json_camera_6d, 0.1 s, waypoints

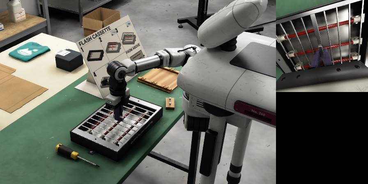R -83 104 1604, 0 84 54, 54 -46 71, 12. Base. Camera 1020, 0 -84 -54
{"arm": {"position": [-0.083, 0.104, 1.604], "rotation": [-0.844, -0.295, 0.448, 0.536, -0.457, 0.710], "gripper": 0.012}, "base": [0.000, 0.000, 0.000]}

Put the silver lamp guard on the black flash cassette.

{"arm": {"position": [-0.084, 0.103, 1.603], "rotation": [-0.844, -0.294, 0.448, 0.536, -0.458, 0.710], "gripper": 0.026}, "base": [0.000, 0.000, 0.000]}
